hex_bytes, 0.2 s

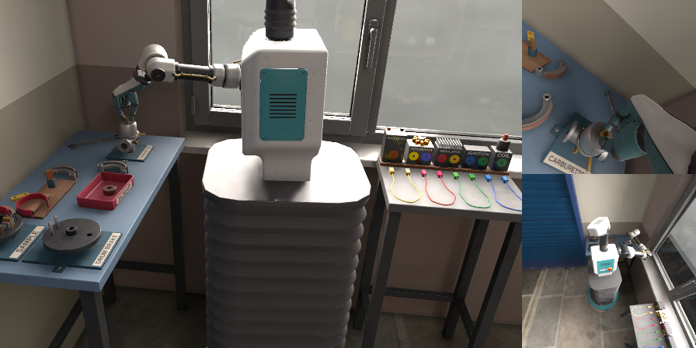R -420 594 1468, 0 100 0, -99 0 10, 2, tips 15 35 124, 16 59 125, 7 45 63, -10 42 56, -22 42 51. Base. Camera 727, 2 47 88, 100 -4 0

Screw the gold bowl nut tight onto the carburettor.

80D7F17E97FD7F9AF4FFF7F27698367EC8A283F800800800800800800800800800800800800
